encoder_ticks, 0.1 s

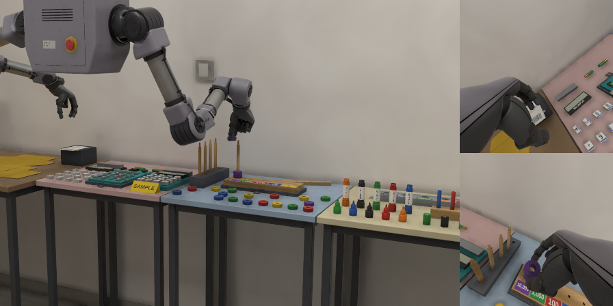R joints 9 19 111 33 -82 12, 509 -291 199, -6 29 -95, 100 6 -5, 17, tips 15 25 125, 22 69 126, 5 45 64, -12 42 57, -28 39 52. L joints -25 76 120 40 -45 43, 439 462 243, 0 0 -100, -100 0 0, 48, tips 15 -15 124, 23 -78 125, 5 -78 125, -11 -40 66, -27 -38 59. Torso joints 531. Base. Camera -1507 -1339 526, 87 46 -17, 47 -88 1
2147,2262,3307,2418,1115,2187,17,15,25,125,22,69,126,5,45,64,-12,42,57,-28,39,52,1760,2912,3414,2502,1539,2542,48,15,-15,124,23,-78,125,5,-78,125,-11,-40,66,-27,-38,59,531,0,0,2048

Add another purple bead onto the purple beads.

2228,2235,3217,2402,1109,2153,2,16,34,123,21,61,124,5,45,64,-12,42,57,-27,39,52,1750,2924,3414,2500,1550,2554,48,15,-15,124,23,-78,125,5,-78,125,-11,-40,66,-27,-38,59,531,0,0,2048
